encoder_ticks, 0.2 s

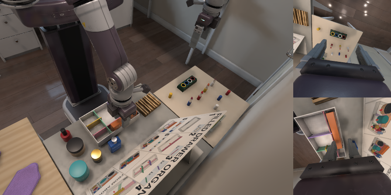R joints -9 59 21 68 0 31 100, 527 -112 100, 1 0 -100, 100 -1 1, 36. L joints 19 41 9 90 0 39 -12, 485 340 247, 0 0 -100, -13 99 0, 94. Torso joints 818. Base. Camera 777 -300 645, -39 48 -79, 67 74 12
1942,2720,2287,2823,2042,2404,3188,36,2270,2511,2151,3077,2045,2497,1914,94,818,0,0,2048

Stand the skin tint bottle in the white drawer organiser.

1995,2737,2255,2783,2042,2460,3158,40,2270,2511,2151,3076,2044,2497,1914,94,818,0,0,2048
